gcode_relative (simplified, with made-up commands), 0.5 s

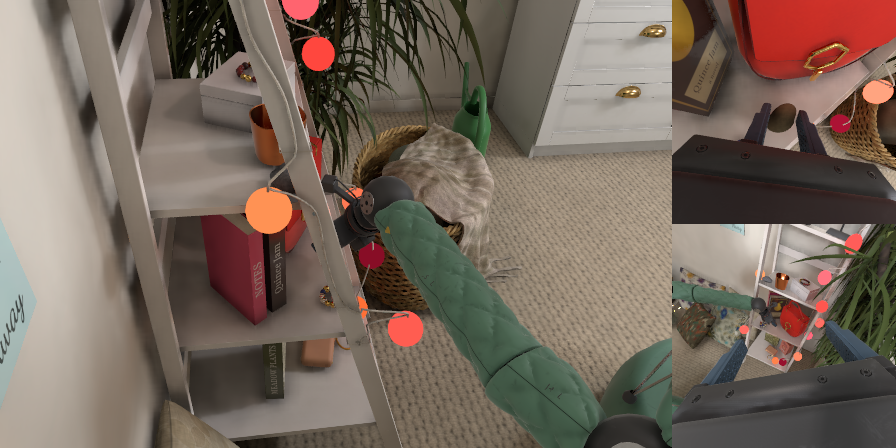R 585 -57 1007, 46 81 -37, 85 -29 44, 110. L 838 396 531, 62 -6 -78, -9 -100 0, 36. Camera 357 1058 1261, 44 -63 -64, -80 -60 4

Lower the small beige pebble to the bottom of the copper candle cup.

T2 G91 G1 X-16.8 Y-22.4 Z112.4 A0.7 B4.9 C1.1 S26.6
